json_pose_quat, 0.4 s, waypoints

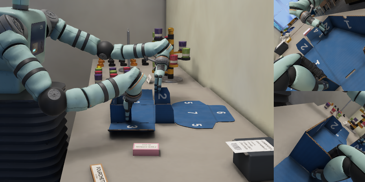R 471 -126 22, -11 0 -99, 0 100 1, 0, tips 13 36 104, 18 45 105, 8 46 105. L 589 128 72, -11 0 -99, 0 100 0, 2, tips 13 -32 105, 18 -46 106, 4 -46 105. Base. Camera 561 -1439 464, -4 97 -25, 100 4 -2
{"right": {"position": [0.471, -0.126, 0.022], "rotation": [0.056, 0.001, -0.998, -0.002], "gripper": 0.000, "thumb": [0.013, 0.036, 0.104], "index": [0.018, 0.045, 0.105], "middle": [0.008, 0.046, 0.105]}, "left": {"position": [0.589, 0.128, 0.072], "rotation": [0.053, -0.001, -0.999, 0.001], "gripper": 0.002, "thumb": [0.013, -0.032, 0.105], "index": [0.018, -0.046, 0.106], "middle": [0.004, -0.046, 0.105]}, "base": [0.000, 0.000, 0.000]}

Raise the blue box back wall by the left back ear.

{"right": {"position": [0.471, -0.127, 0.017], "rotation": [0.053, -0.002, -0.999, -0.001], "thumb": [0.018, 0.069, 0.083], "index": [0.016, 0.023, 0.093], "middle": [0.004, 0.034, 0.099]}, "left": {"position": [0.587, 0.125, 0.071], "rotation": [0.050, 0.006, -0.999, 0.002], "gripper": 0.001, "thumb": [0.016, -0.059, 0.091], "index": [0.016, -0.028, 0.097], "middle": [0.004, -0.038, 0.101]}, "base": [0.000, 0.001, 0.000]}
